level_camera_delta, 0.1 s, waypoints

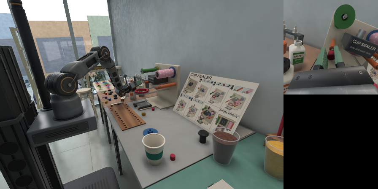R -41 271 1135, 82 -21 53, 38 -50 -78, 21. Base. Camera 452, -2 32 95, 100 7 0

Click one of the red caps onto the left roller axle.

R507499502500500500490
